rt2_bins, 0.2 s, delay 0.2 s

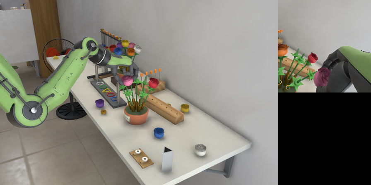R 563 -339 1097, 29 -11 -95, 85 -43 31, 35, tips 15 22 124, 24 73 125, 6 72 125, -10 43 56. Base. Camera -121 -930 1492, 71 55 -45, 62 -79 2

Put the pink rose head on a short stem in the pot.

0 130 132 126 131 127 128 202 128 128 128 128 128 128 128 128 128 128 128 128 128 128 128
